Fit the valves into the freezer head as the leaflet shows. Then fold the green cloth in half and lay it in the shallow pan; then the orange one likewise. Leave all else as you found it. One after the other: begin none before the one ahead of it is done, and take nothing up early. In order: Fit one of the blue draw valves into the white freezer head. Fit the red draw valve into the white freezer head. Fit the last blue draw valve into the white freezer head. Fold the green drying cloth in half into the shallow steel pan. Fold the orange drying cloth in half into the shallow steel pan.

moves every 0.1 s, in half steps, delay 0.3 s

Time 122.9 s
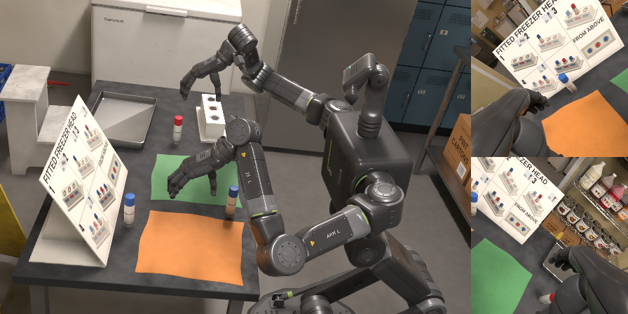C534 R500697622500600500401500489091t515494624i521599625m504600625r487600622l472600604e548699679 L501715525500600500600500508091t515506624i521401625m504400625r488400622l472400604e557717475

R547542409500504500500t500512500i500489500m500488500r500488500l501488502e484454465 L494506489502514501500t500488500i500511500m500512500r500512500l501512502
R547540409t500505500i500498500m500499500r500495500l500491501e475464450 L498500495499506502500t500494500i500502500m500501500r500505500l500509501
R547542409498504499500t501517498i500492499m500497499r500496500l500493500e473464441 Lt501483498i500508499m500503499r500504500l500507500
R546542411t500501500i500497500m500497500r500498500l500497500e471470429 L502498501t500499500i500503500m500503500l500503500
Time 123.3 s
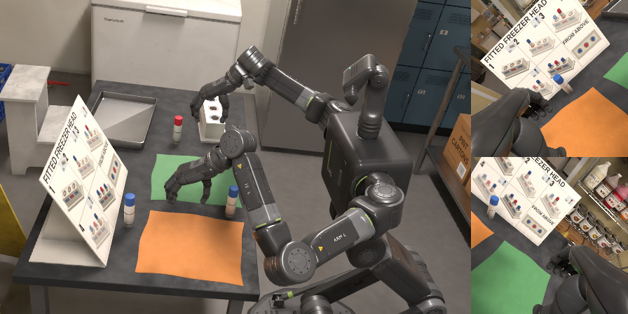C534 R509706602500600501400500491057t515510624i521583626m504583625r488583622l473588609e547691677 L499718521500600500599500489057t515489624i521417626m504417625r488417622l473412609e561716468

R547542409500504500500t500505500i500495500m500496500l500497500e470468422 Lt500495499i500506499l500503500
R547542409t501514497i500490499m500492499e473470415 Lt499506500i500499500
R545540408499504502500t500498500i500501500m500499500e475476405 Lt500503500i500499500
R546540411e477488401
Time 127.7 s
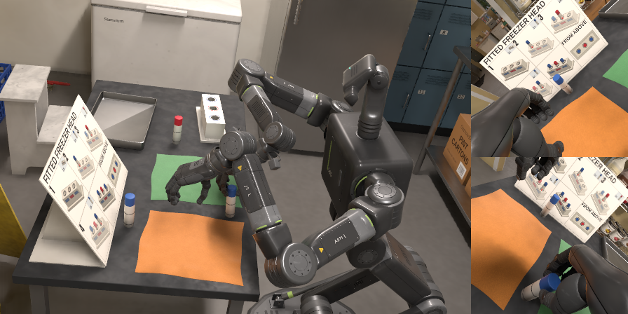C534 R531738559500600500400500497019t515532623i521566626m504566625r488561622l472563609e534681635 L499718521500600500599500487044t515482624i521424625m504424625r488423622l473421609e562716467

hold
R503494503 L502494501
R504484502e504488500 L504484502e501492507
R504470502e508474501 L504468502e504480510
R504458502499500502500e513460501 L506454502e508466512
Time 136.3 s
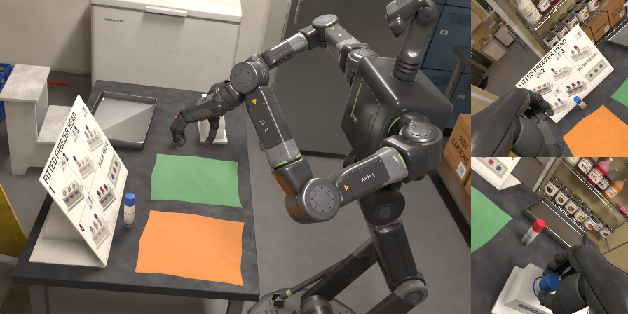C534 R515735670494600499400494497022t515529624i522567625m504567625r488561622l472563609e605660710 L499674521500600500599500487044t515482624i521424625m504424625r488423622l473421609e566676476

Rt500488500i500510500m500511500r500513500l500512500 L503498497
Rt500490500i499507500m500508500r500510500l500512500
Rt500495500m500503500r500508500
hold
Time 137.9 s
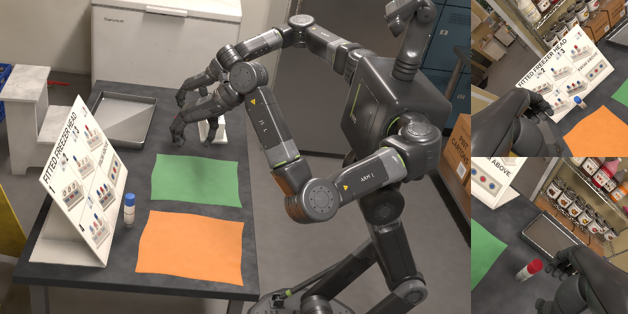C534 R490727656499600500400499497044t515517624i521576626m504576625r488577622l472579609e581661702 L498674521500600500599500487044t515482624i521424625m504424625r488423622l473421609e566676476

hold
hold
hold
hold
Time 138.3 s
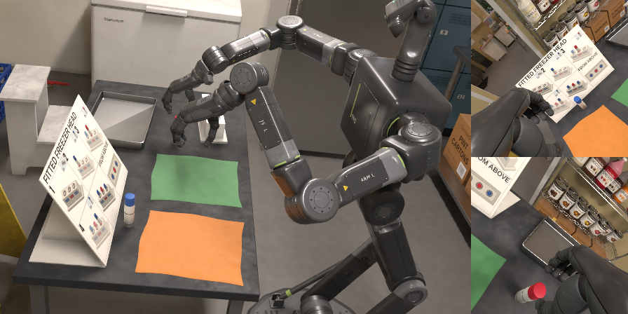C534 R481727650500600500400500497044t515517624i521576626m504576625r488577622l472579609e570661695 L499674521500600500599500487044t515482624i521424625m504424625r488423622l473421609e566676476

hold
R501520498t500504501i500496500m500496501r500496500l501496500
R503542499501500498500t501508499i499495499m500499500
R502554501t500502500i500498500m500499500r500498500l500499500
R502546501t500505499i500497499m500498499r500499500l500499500
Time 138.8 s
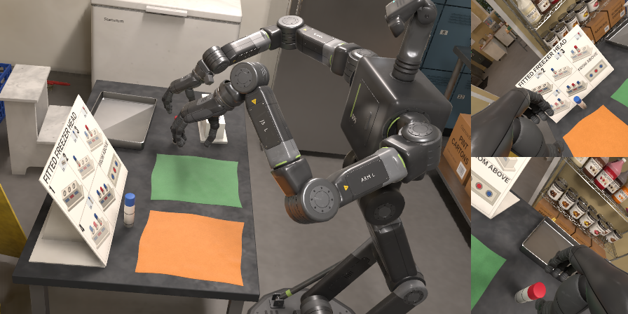C534 R482727650500600500400500497044t515517624i521576626m504576625r488577622l472579609e570661695 L499674521500600500599500487044t515482624i521424625m504424625r488423622l473421609e566676476

R502530496t501512498i500493499m500495499
R503510497t500501500i500499500m499500500
Rt500495501i500502501m500500501
Rt499494501m500499501r500496500l500498500
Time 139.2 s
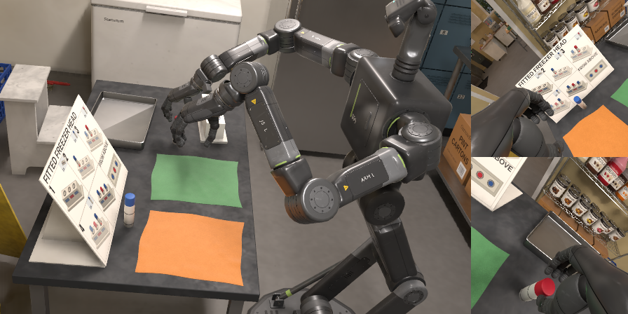C534 R481737651501600500400501497036t515522624i521572625m504574625r488574622l472576609e569664693 L499674521500600500599500487044t515482624i521424625m504424625r488423622l473421609e566676476

Rm500492500r500491500l500492500
Rm500488500r500487500l500489500
Rt500506499i500496499m500499499r500496500l500495500
Rt502521495i500488497m500499498r500499499l500498500
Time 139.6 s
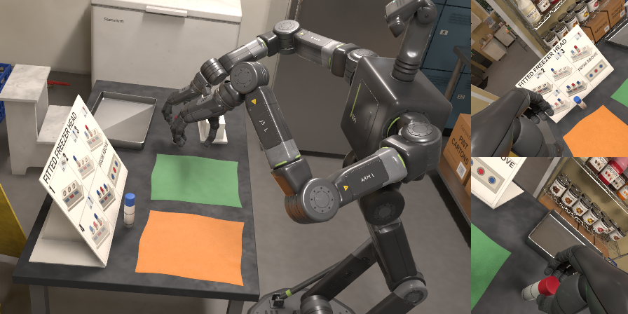C534 R482738650501600500400501497034t515523624i521571625m504572625r488573622l473575609e569665693 L499674521500600500599500487044t515482624i521424625m504424625r488423622l473421609e566676476

Rt500503500i500495500m500496500r500497500l500496500
Rt500497501m500501501r500499500l500498500
Rt501509498i499495499m500497499l500500499
Rt502526491i499489496m500496497r500502500l500502500
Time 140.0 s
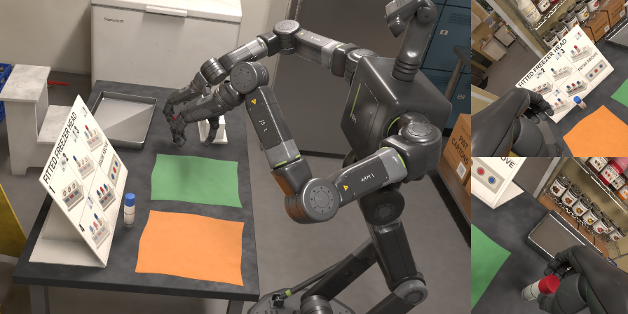C534 R482738650501600500400501497023t515529623i521567624m504567624r488564622l472567609e569665693 L499674521500600500599500487044t515482624i521424625m504424625r488423622l473421609e566676476

Rt502520493i500492497m500496498
Rt501518494i500490497m501495498
Rt501518494i500488497m501493498
Rt501520493i499485496m501490497r500498500l500498500
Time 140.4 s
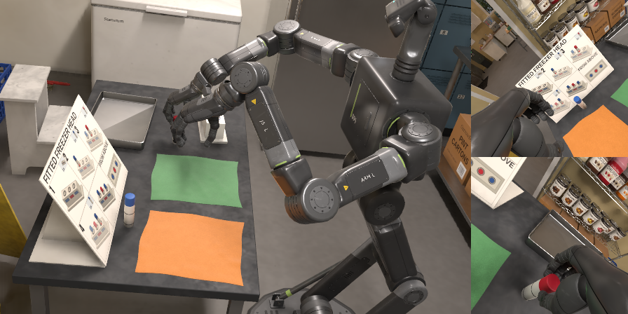C534 R482738650500600500400501497021t516530623i521566625m504566625r488563622l472565609e569665693 L499674521500600500599500487044t515482624i521424625m504424625r488423622l473421609e566676476

Rt501521493m500489497l500497500
Rt502523492i499484496r500498500
Rt502524491
R503480499
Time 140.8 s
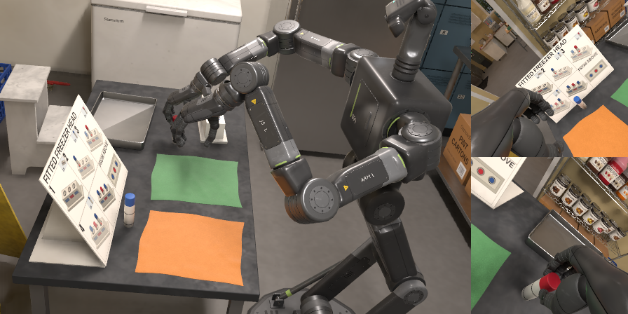C534 R482738650500600500400500497020t516532623i522567625m504567625r487563622l472566609e569665693 L499674521500600500599500487044t515482624i521424625m504424625r488423622l473421609e566676476

R503450499i499485495
R501418498
R501396498
R510396507t502528488i499483494m501489496
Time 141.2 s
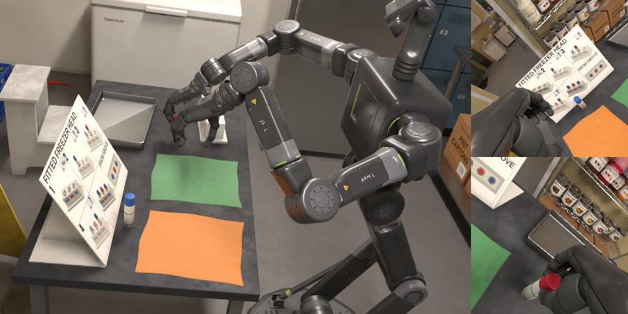C534 R482737650501600500400501497019t516531623i522566625m503565625r488561622l472563609e569664693 L499674521500600500599500487044t515482624i521424625m504424625r488423622l473421609e566676476

R522402525t503531486i499481493m501488495
R541428548
R559458571
R572486587500500500500
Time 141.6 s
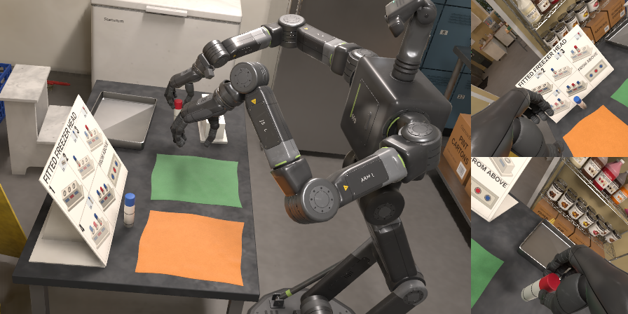C534 R482720651500600500400500497019t516531623i521566625m503565625r488561622l472563609e572659696 L499674521500600500599500487044t515482624i521424625m504424625r488423622l473421609e566676476

R576496593
R576500593
R577500591
R567508578500500500500
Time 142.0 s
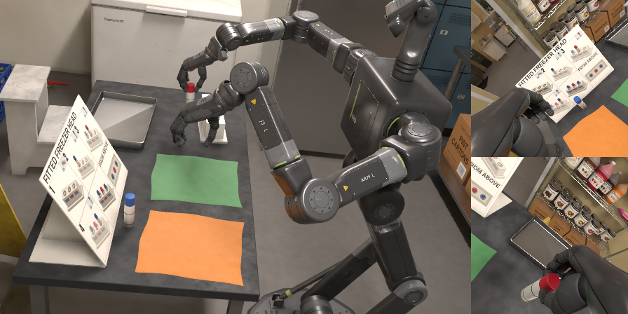C534 R492710664500600500400500497019t516532623i522566625m503566625r488561622l472563609e586657704 L499674521500600500599500487044t515482624i521424625m504424625r488423622l473421609e566676476

R553522564
R537526542
hold
R505500504
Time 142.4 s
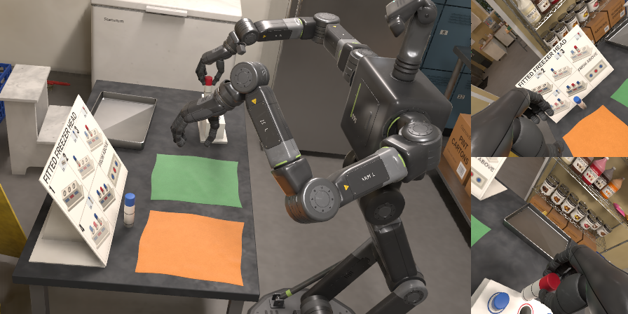C534 R507711682500600500400500497019t516532623i522566625m503566625r488561622l472563609e605658710 L499674521500600500599500487044t515482624i521424625m504424625r488423622l473421609e566676476

R501496498
hold
R503498497
R509504499500500506500
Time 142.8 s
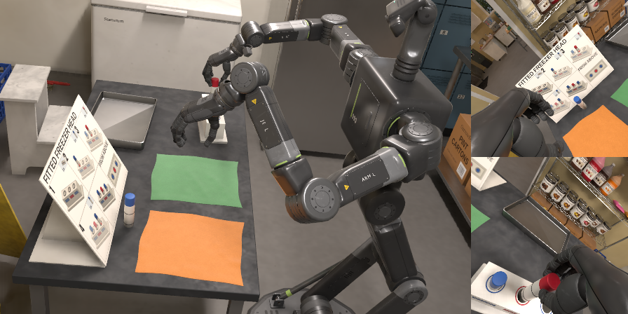C534 R511715688500600500400500497019t516532623i522566625m503566625r488561622l472563609e610659711 L499674521500600500599500487044t515482624i521424625m504424625r488423622l473421609e566676476

R514510497500500511500
R514516497500500511500
R510518496
R505520498501500503500
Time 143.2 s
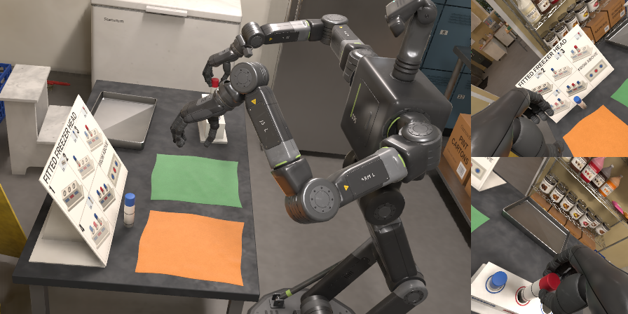C534 R512716688497600500400497497019t516532623i522566625m503566625r488561622l472563609e611659711 L499674521500600500599500487044t515482624i521424625m504424625r488423622l473421609e566676476

R501524498
R501536498
R501548498
R503556499
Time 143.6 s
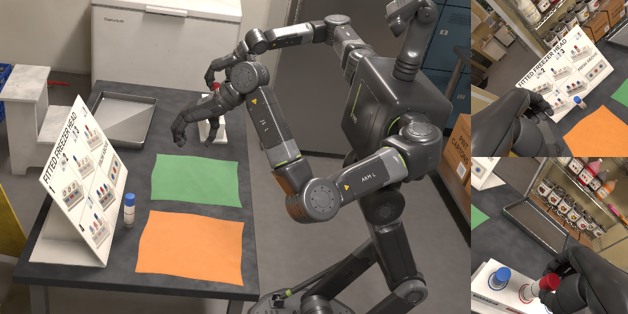C534 R513720688493600500400493497019t516532623i522566625m503566625r488561622l472563609e614659712 L499674521500600500599500487044t515482624i521424625m504424625r488423622l473421609e566676476

R503554499t502530487
R503544497
R503528497
R503514497
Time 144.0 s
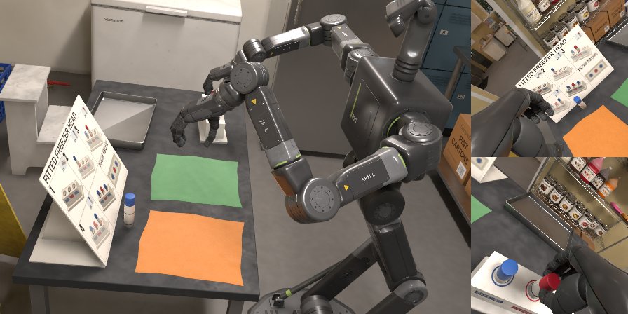C534 R513730688494600500400494497019t516532623i522566625m503566625r488561622l472563609e612659711 L499674521500600500599500487044t515482624i521424625m504424625r488423622l473421609e566676476

hold
R503504499
hold
hold
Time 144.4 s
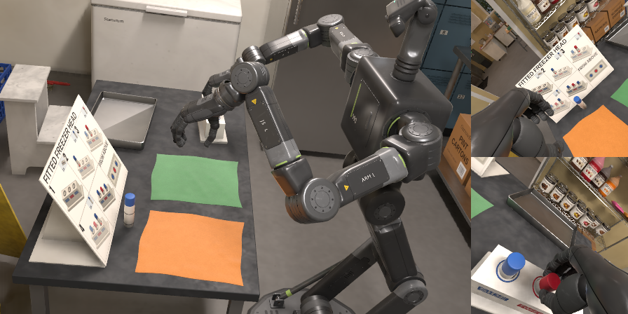C534 R513735687493600500400493497019t515532623i522566625m503566625r488561622l472563609e610660711 L499674521500600500599500487044t515482624i521424625m504424625r488423622l473421609e566676476

Rt501516495i499490497m501494498
R503502499t500501500i500500501m500499500
R503500499t500499500i500501500m500501500r500501500l500501500
Rt500499500i500501500m500501500r500502500l500502500
Rt500499499i500502499m500502499r500503500l500503500
R503498499t500498500i500502500m500503500r500504500l500504500
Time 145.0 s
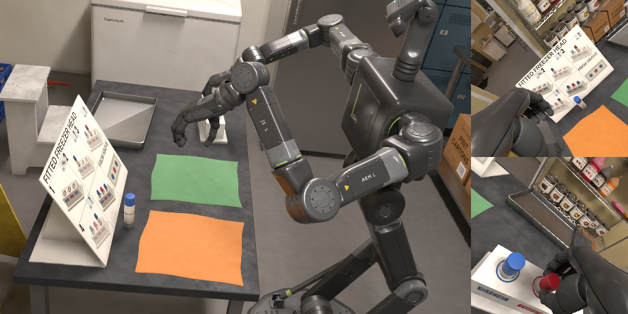C534 R513735687493600500400493497020t515531624i522567626m504566626r488561622l472563609e610660711 L499674521500600500599500487044t515482624i521424625m504424625r488423622l473421609e566676476

Rt500490500i500509500m500509500r500512500l500511500
Rt500488501i499510500r500513500l500512500
Ri499506500l500510500
Ri499501500
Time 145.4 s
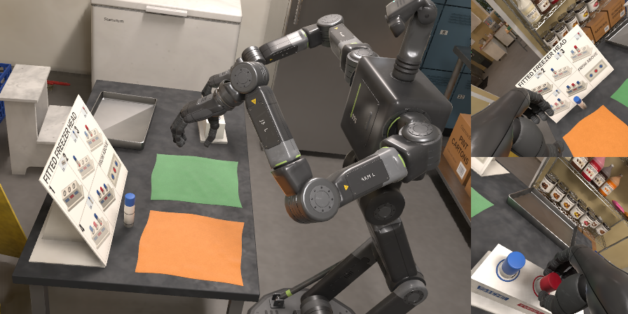C534 R513736688493600500400494497025t515529623i522569625m503569625r487564622l472566609e610660711 L499674521500600500599500487044t515482624i521424625m504424625r488423622l473421609e566676476

R501492498t500499500
R501470498i500499500
R500448494
R490442472501498498500
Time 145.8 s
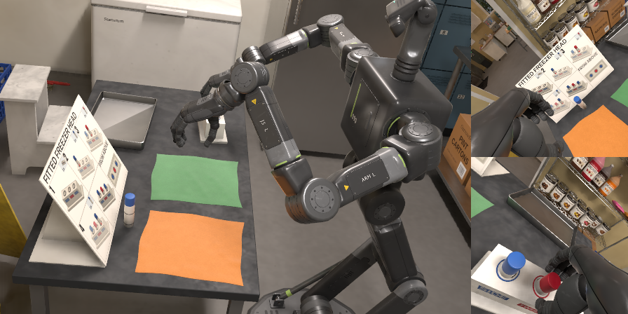C534 R513736688493600500400493497045t515517624i521577626m503577626r487577622l472578610e610660711 L499674521500600500599500487044t515482624i521424625m504424625r488423622l473421609e566676476

R474452448500494496500
R461470423499490493500
R455486416499490493500
R458494424500490494500e428496480 Le499502502
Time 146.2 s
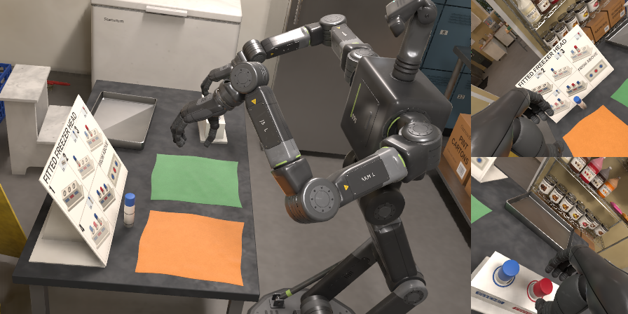C534 R512728686494600500400494497044t515517624i521576626m503577625r487577622l472578610e611659711 L499674521500600500599500487044t515482624i521424625m504424625r488423622l473421609e566676476

R469494439502492496500
R484492467501496498500
hold
hold
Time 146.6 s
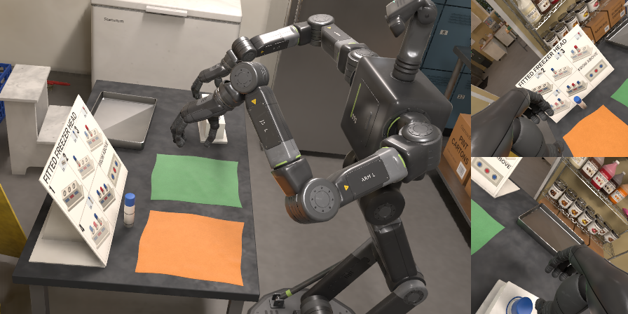C534 R504725671499600499401499490044t515517624i521576626m503577625r487577622l472578610e598660708 L499674521500600500599500487044t515482624i521424625m504424625r488423622l473421609e566676476

hold
R503498497
R502498496 B501501503
B504505512
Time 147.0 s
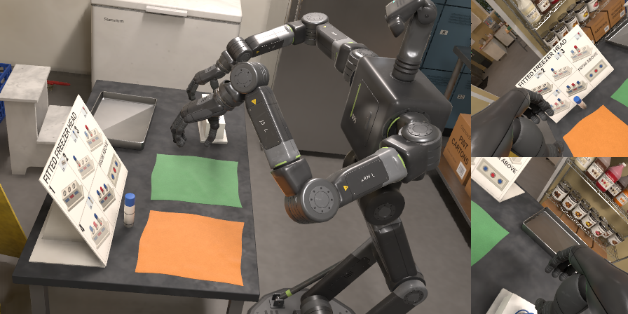C534 R501724667500600500401500488044t515517624i521576626m503577626r487577622l472578610e594659707 L499674521500600500599500487044t515482624i521424625m504424625r488423622l473421609e566676477

B509510526
B514515540
B518520553
B520525563
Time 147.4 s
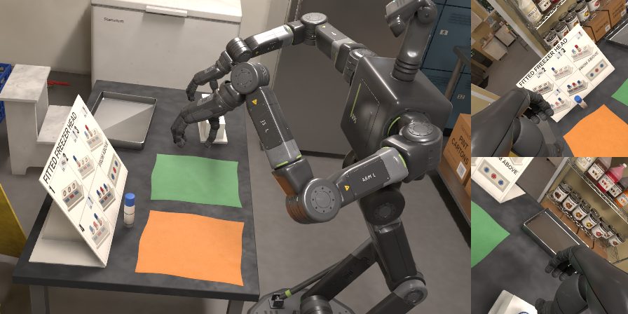C534 R500724665499600499401499487044t515517624i521576626m503577625r487577622l472578610e591659706 L499673520500600500599500489044t515482624i521424625m504424625r488423622l473421609e567676475

B523529571
B525531576
B525531579
B525531579
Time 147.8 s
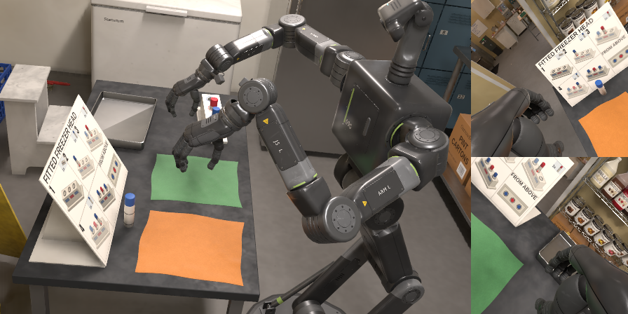C534 R483724637500600499404499473044t515517624i521576626m503577625r487577622l472578610e567659690 L502674493500600500600500503044t515482624i521424625m504424625r488423622l473421609e576676458

B524530576
B522528569
B520525562
B517520552
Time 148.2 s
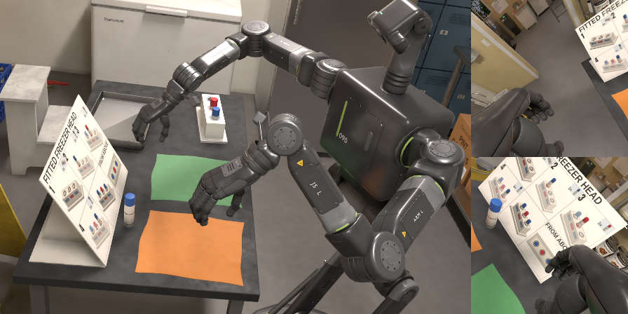C534 R465724588500600500412500452044t515517624i521576626m503577626r487577622l472578610e535659660 L516674452500600500597500525044t515482624i521424625m504424625r488423622l473421609e595676435

B513515540
B509510526
B504504512
hold
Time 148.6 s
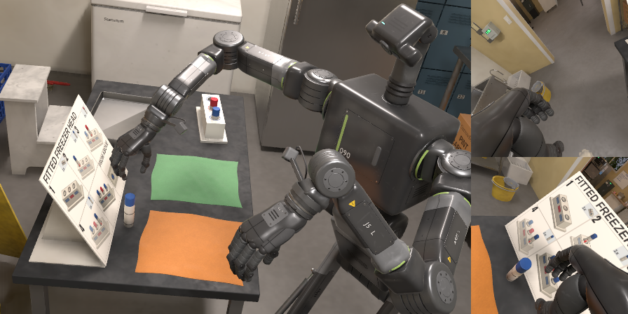C534 R458724546500600500422500437044t515517624i521576626m503577626r487577622l472578610e515659630 L533674421500600500591500542044t515482624i521424625m504424625r488423622l473421609e614676420

hold
hold
hold
hold
